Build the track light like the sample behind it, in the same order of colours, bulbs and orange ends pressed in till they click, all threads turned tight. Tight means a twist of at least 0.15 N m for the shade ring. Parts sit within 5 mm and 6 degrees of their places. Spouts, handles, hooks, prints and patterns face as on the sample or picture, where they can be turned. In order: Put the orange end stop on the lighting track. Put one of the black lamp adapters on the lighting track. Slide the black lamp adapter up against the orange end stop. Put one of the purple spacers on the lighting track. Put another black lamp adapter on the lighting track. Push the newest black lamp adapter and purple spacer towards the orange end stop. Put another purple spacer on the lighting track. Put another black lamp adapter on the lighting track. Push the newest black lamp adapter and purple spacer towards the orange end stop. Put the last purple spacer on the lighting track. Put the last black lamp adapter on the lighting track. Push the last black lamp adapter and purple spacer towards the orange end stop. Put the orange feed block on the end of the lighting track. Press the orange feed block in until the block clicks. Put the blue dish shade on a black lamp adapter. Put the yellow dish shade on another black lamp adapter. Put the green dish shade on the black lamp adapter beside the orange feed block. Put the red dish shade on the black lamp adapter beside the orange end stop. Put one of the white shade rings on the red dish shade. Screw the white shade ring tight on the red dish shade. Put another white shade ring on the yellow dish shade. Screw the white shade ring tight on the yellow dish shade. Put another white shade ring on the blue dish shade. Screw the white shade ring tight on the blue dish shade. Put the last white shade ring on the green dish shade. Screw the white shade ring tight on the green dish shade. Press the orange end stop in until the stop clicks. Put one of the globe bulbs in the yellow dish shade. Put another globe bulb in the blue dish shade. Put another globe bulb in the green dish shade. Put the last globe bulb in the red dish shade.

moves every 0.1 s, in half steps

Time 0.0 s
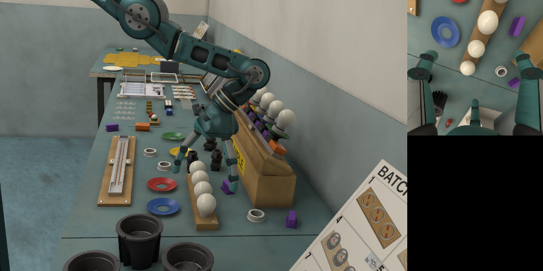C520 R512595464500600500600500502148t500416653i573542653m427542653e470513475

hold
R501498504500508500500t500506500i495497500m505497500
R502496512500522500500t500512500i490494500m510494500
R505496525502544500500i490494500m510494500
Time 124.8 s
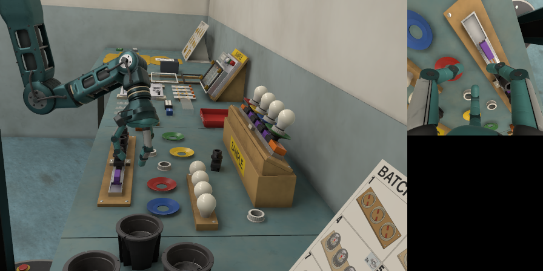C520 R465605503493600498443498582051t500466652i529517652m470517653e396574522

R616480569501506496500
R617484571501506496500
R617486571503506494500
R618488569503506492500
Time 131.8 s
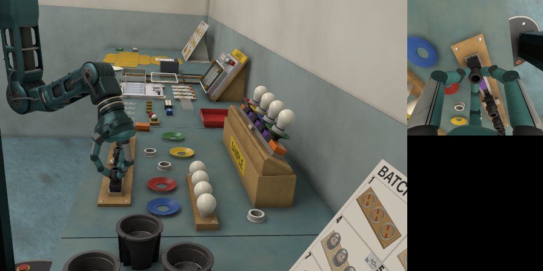C520 R453609483501600502427499568021t500482651i517510651m484509651e384575522

R500504500500500502500
hold
hold
R502500500
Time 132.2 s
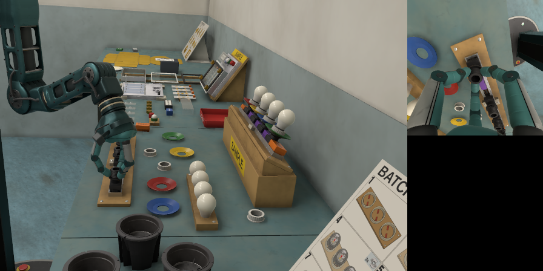C520 R453609483500600501427499568021t500482651i517510651m484509651e385575522

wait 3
R500502500t500514493i482489490m520489489
R500504500t500506497i492495496m509495496
Rt500499500i500500501m500500501
R500504500500502500500t500499500i501501500m499501500
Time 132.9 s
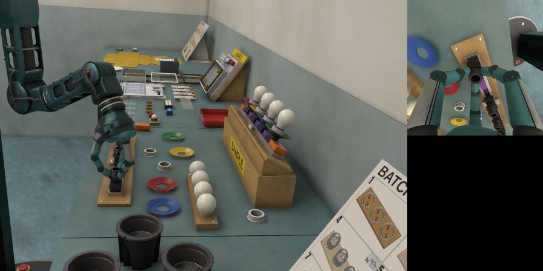C520 R453609483500600501427499568024t500480652i518511652m483510652e385575522

Rt500498500i501501500m498501500
R500504500502506500500t500498500i501501499m498501499
R500502500502530500500t500495500i503502500m496502500
R500502500500560502500t500487500i511506500m490506500
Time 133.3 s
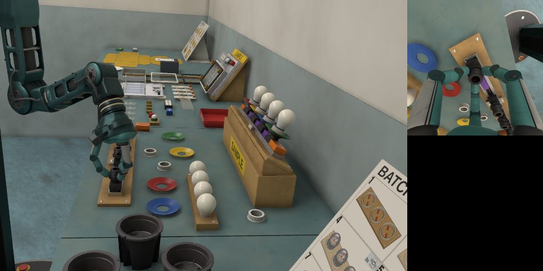C520 R453610483500600502438498579030t500477652i521512651m480511652e385575522

R500500500500586502500t500481500i515509501m486508501
R500502500500594502500t500487501i511506501
R502512498498564502500
R502524500496524499500
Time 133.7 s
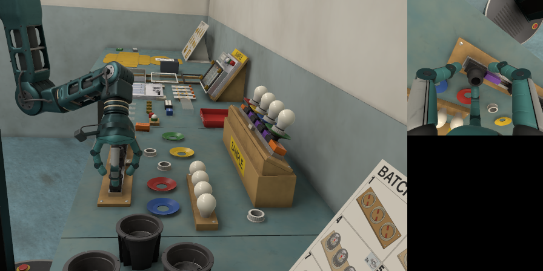C520 R453612483500600501486499599059t500461652i533519652m468519652e391575520

R497528506
R494526515
R493516533500500500500
R493506552
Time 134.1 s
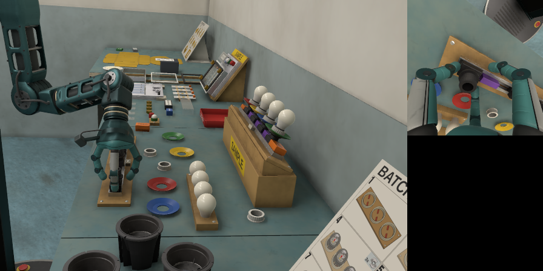C520 R452616488500600500487500599062t500457653i533519652m467519652e388575521

R491502561
R491504563t500507499
R493504553t500510499
R495504538t500511498
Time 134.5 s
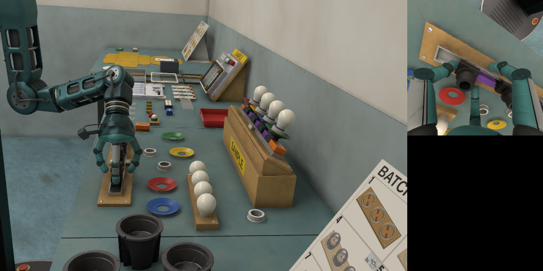C520 R451616498501600499487501599064t500455653i533519652m467519652e385575523

R497504522t500512498
Rt500512498
Rt500512498
Rt500512498
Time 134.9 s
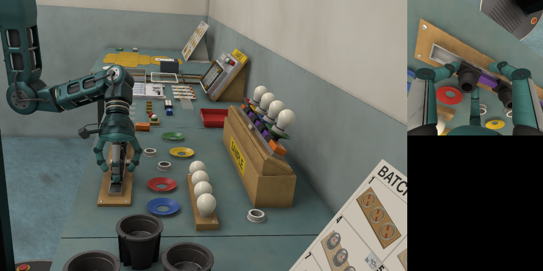C520 R450616499500600499487501599061t500459653i533519652m467519652e384575523

Rt500512498
Rt500512498
Rt500513497
hold
R499502504t500512497i501501500m499501500
R502502488
R506498475
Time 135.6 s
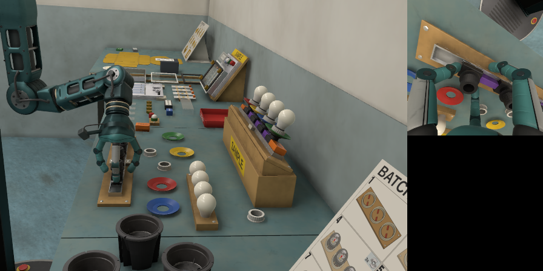C520 R450616498500600500487500599059t500464652i533519652m467519652e384575523

R505480478
R501460490t500501500
R500440498t500493502
R501428504t500491502
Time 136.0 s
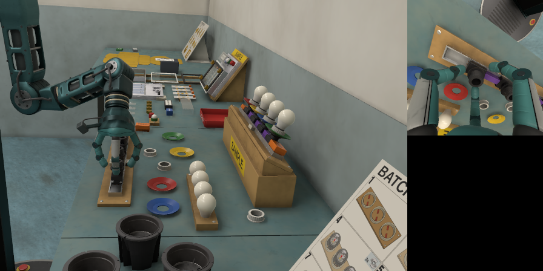C520 R451609495500600500486500599056t500469651i534519652m466519652e388575522

R506440527500494500500t500492502
R512464556502488500500
R522482590502474500500
R527494613504458499500t500499500
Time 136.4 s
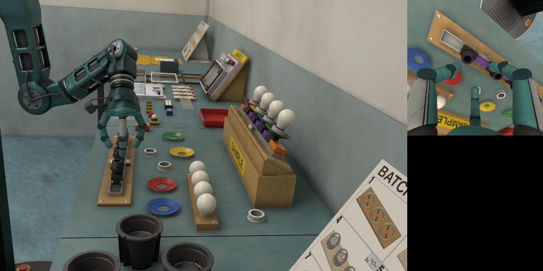C520 R454599506501600501477499597061t500461653i534519652m466519652e392575523

R527502625506448497500
R527508627507446495500
R524510629507446495500
R522512632507446495500
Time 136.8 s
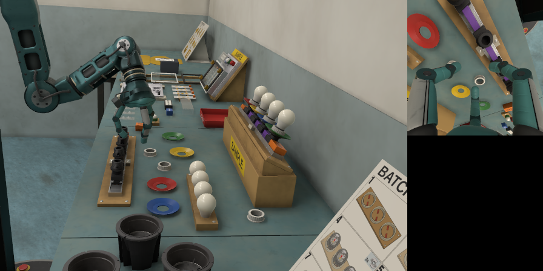C520 R460600533502600504442498581061t500461653i534519652m466519652e393575527

R516514633507444495500
R510512633507444493500
R500512633507446493500
R494512632507446491500
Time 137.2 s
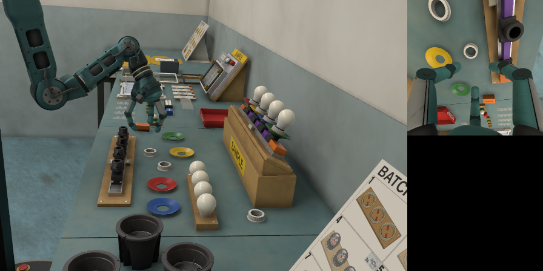C520 R462603561504600509415498552062t500461653i534519652m466519652e396574532

R486514631507444491500
R476514630505446491500
R470516627505446491500
R469520623505450491500
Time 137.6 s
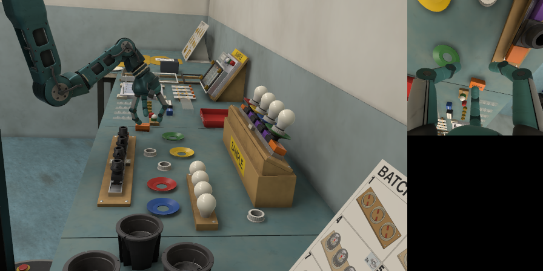C520 R458606588506599513401504515062t500461653i534519652m466519652e396573538

R471528605505462493500
R478532584505478497500
R487528551502490498500
R495520522
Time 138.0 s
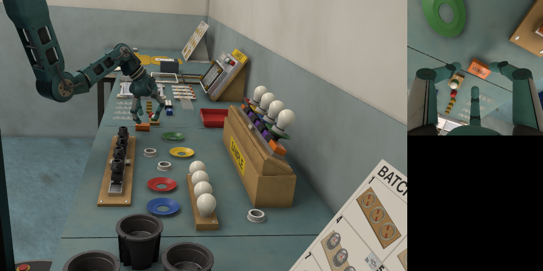C520 R454612606506599516400507496062t500461653i534519652m466519652e396572544

R499512506
hold
hold
hold
hold
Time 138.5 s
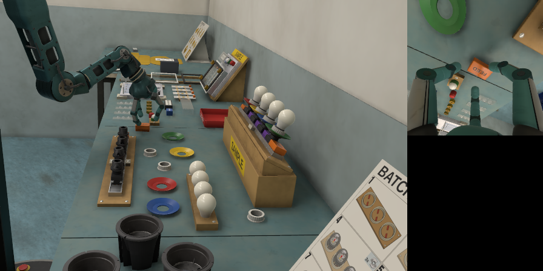C520 R453613607507598516400507496062t500461653i534519652m466519652e396572544

R502514498
R505526497
R503532496
R500528498
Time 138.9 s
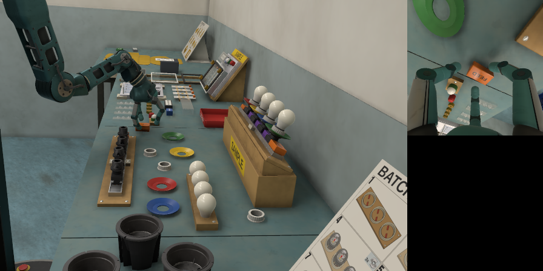C520 R454617607506598516400507496062t500461653i534519652m466519652e396572543

R500518500
hold
hold
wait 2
Rt500511500i492495500m508495500
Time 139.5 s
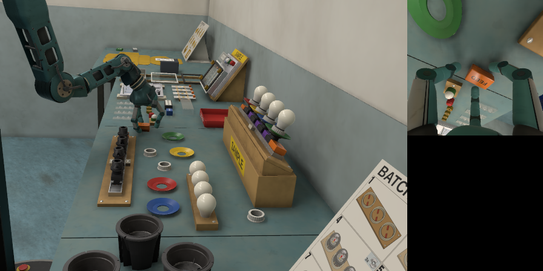C520 R454620607507598516400507496062t500461653i534519652m466519652e396572543

Rt500511501i493496501m507496501
Rt500511501i493496501m507496501
Rt500510500i492496500m508495500
Ri493496499m507496499
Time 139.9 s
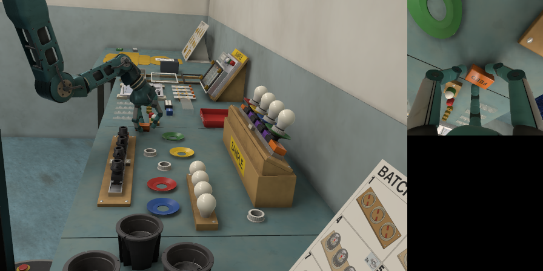C520 R454620607507598516400507496041t500473653i526515653m474515653e396572543

Rt500505499
Ri494497499m505497499
Rt500503499i492495499m508495498
Rt500504498i491495498m510494497
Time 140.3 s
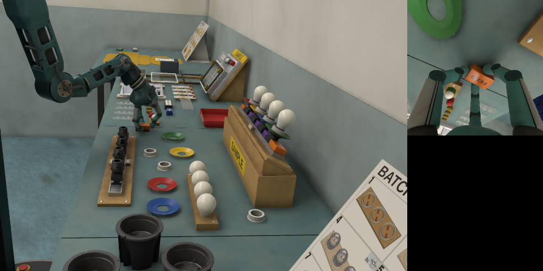C520 R454620607507598516400507496034t500477653i523513654m477513653e396572543

Rt500505498i490494497m511494497
Rt500506498i488493496m512493496
Rt500506498i487493495m512493495
R500498500
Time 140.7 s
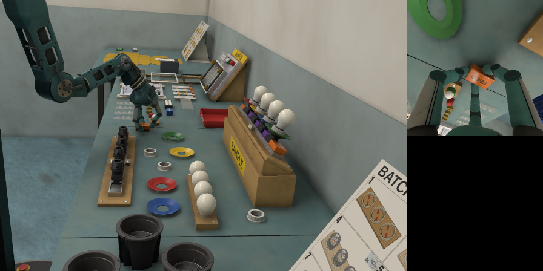C520 R454620607506598516400507496033t500478653i523513654m478513654e396572543

R500486500
R500470500
R500442502
R500418500
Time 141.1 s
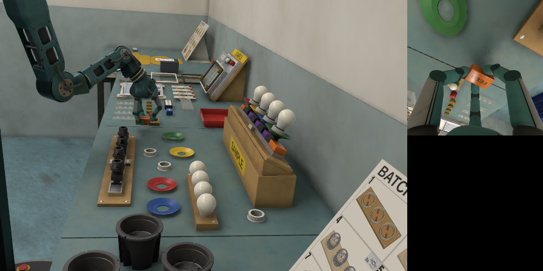C520 R454611607507598516400507496033t500478653i523513654m478513654e396572543

R501414494
R500428484500502500500
R500454454500508500500
R501478421500514502500
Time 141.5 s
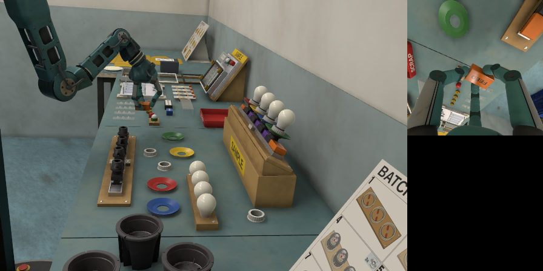C520 R454598600507598516400508500033t500478653i523513654m478513654e398571544

R501494393498528502500
R499498377498542500500
R500500369500550500500
R500500369500552500500
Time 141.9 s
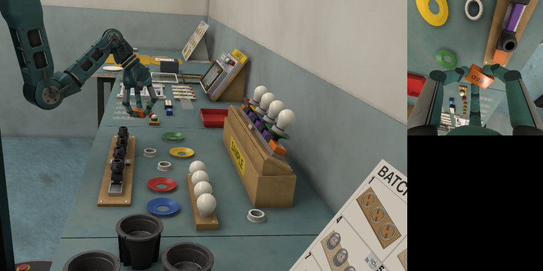C520 R454597574511598514405507530033t500478653i523513654m478513654e391574532

R502502367500552500500
R502502367500552500500
R500502367500550500500
R500500369500550498500
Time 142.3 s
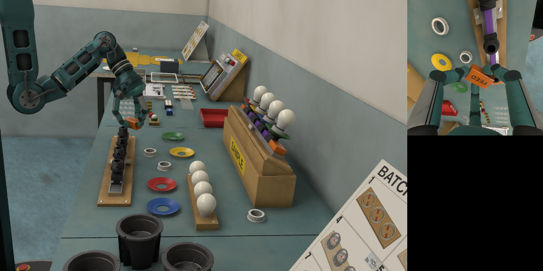C520 R453597546516598510422506562033t500478653i523513654m478513654e383575523

R500500367502552498500
R502500367503552496500
R502502367503552496500
R502502367503550496500
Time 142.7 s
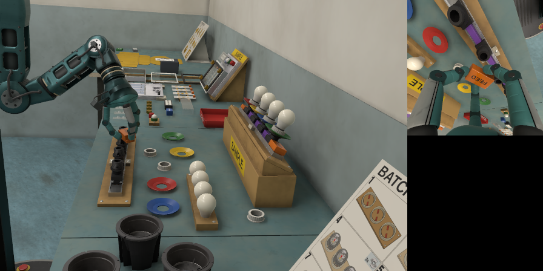C520 R453597518521598507451505587033t500478653i523513654m478513654e376575522

R502500367505550497500
R502500367505550497500
R504502371503544496500
R502504381503534496500
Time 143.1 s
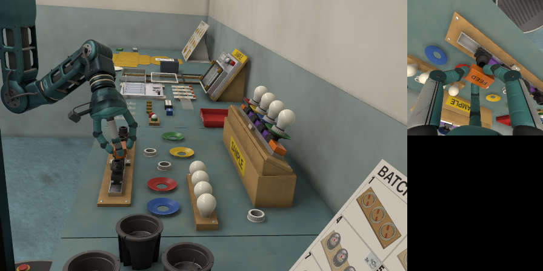C520 R453597491525597503481501598033t500478653i523513654m478513654e380575524

R503516408500520498500
R503532438
R502552470498502500500
R501564490
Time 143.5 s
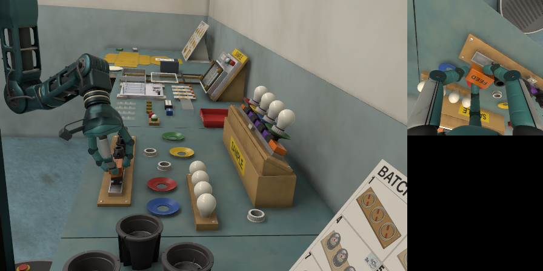C520 R453606479526597502487501599033t500478653i523513654m478513654e382575523

R500554500
R500530500
R500512500
hold
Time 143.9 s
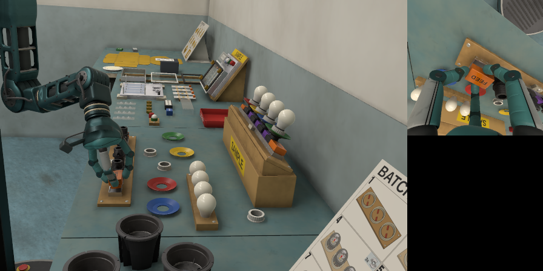C520 R453612479526597502488501599033t500478653i523513654m478513654e379575525

hold
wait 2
R497502504502500502500
R497504506
R499508506502500502500
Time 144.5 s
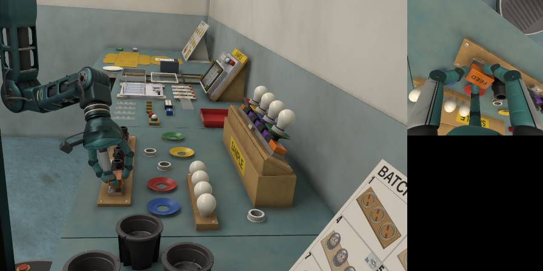C520 R452612480525597503488501599033t500478653i523513654m478513654e379575525

R500510502
R500508500
R500508500
R498506500
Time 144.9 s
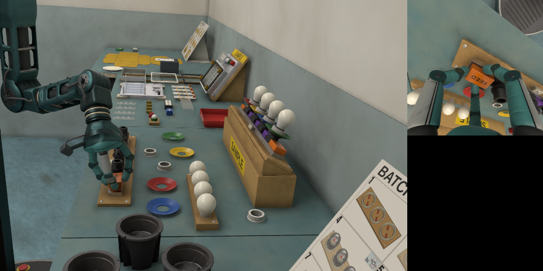C520 R452614480524597503488500599033t500478653i523513654m478513654e379575525

R496502497
R495500495
R497500495
R500504498497500504500
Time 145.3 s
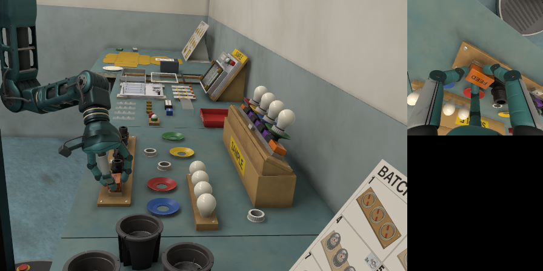C520 R452614480524597503488500599032t500478653i523513654m478513653e379575525

R502508500493500509500
R504510503490500513500
R505510505490500515500
R506508503
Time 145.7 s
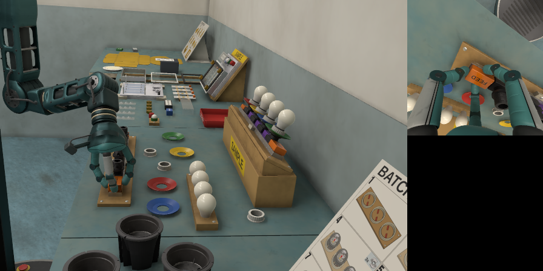C520 R453616480516599497487505599032t500478653i522513654m477513653e381575524

R502504502497500504500
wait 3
Rt500500499i499499499m501499499
Rt500499500i499500500m501500500
Ri501500500m499500500
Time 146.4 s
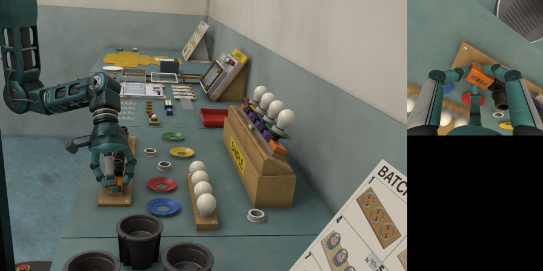C520 R453616480515599496487506599035t500477652i523513654m476514654e382575523

R500502500500502500500t500499500i501501500m499500500
Rt500498500i502501500m498501500
Rt500497500i502501500m498501500
R502500500500502500500t500491500i507504499m494504499
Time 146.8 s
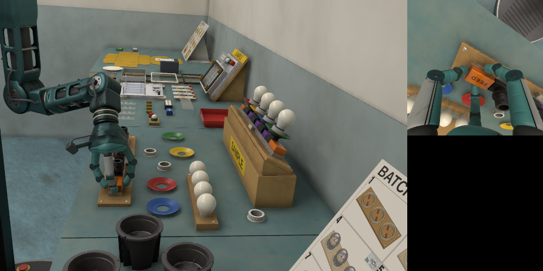C520 R453617480515599496488506599039t500475653i525515654m474515654e382575523

Rt500488500i508504499m492504499
Ri506503499m495503499
R500498500
R500484500
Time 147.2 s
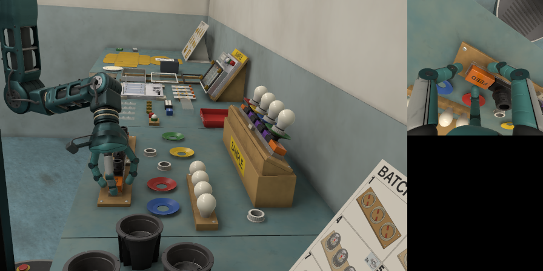C520 R453616480515599496489506599056t500464653i532518653m469518653e382575523

R502466500502500500500
R510458499503500506500
R523460497504498515500
R539480495503496519500
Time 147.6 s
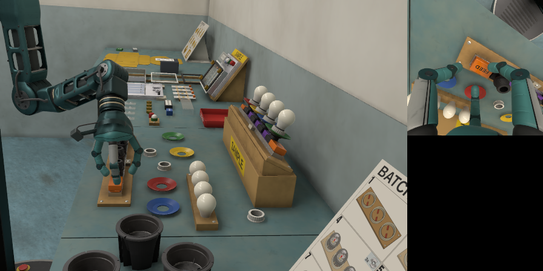C520 R456608480508600498488503599056t500463653i532518653m469518653e389575521

R545504496503496519500
R531516498504498515500
R512516498
R502510500
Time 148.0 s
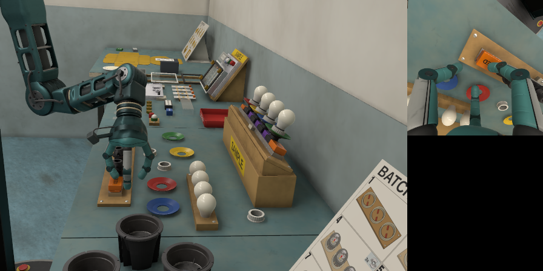C520 R461611479500600500486500599056t500463653i532518653m469518653e399573517

hold
hold
hold
R500508498
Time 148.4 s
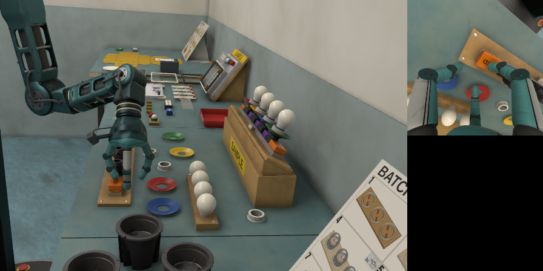C520 R461611480500600500486500599056t500463653i532518653m469518653e399573517

R500514500
R498518500
R500520500
R502526500
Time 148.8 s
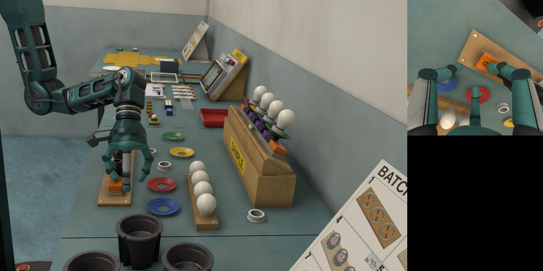C520 R461613480500600500486500599055t500463653i530517650m469518653e399573517

R502530500
Ri502501503
Ri502501505
hold
